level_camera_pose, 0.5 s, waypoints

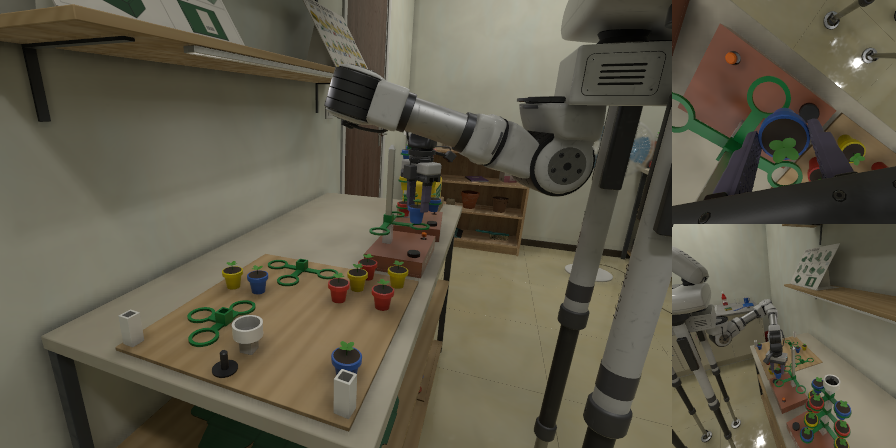R 226 259 999, -1 100 0, 45 0 -89, 49. Base. Camera 434, 0 30 95, 100 -1 0
R556565500499600500545500411049 B500500500

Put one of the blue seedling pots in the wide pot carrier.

R561566506499600500540501409046
